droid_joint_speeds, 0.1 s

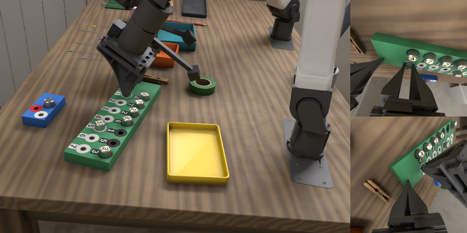R joints 45 48 69 26 75 72, 415 173 30, 22 59 -78, 30 72 63, 0. L joints 10 7 119 24 92 4, 421 238 34, 48 -5 -87, 10 99 1, 18. Camera 245 871 407, 10 -83 -55, -98 -17 8

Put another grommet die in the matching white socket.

[0.00, 0.00, 0.00, 0.00, 0.00, 0.00, 1.00, 0.00, -0.01, 0.02, -0.03, 0.00, 0.00, 0.83]
